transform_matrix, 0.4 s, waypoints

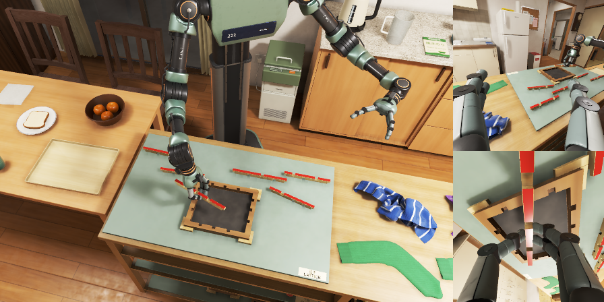R 591 -343 101, 21 20 -96, -66 75 1, 6, tips 0 -11 145, 12 12 147, -12 12 147. L 591 347 283, 52 -85 -11, -85 -52 1, 126, tips 0 75 145, 12 -74 147, -12 -74 147. Base. Camera 1278 -453 1290, -58 18 -80, 30 96 0
right matrix: -0.717 -0.665 0.208 0.591 -0.635 0.747 0.199 -0.343 -0.287 0.010 -0.958 0.101; gripper: 0.006; thumb: 0.000 -0.011 0.145; index: 0.012 0.012 0.147; middle: -0.012 0.012 0.147
left matrix: 0.065 -0.853 0.518 0.591 -0.090 -0.522 -0.848 0.347 0.994 0.008 -0.111 0.283; gripper: 0.126; thumb: 0.000 0.075 0.145; index: 0.012 -0.074 0.147; middle: -0.012 -0.074 0.147
base: 0.000 0.000 0.000

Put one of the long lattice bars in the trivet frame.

right matrix: -0.485 -0.864 0.133 0.623 -0.827 0.503 0.251 -0.260 -0.284 0.012 -0.959 0.082; gripper: 0.000; thumb: 0.000 0.009 0.134; index: 0.012 -0.005 0.139; middle: -0.012 -0.006 0.138
left matrix: 0.063 -0.853 0.518 0.591 -0.090 -0.522 -0.848 0.347 0.994 0.007 -0.110 0.282
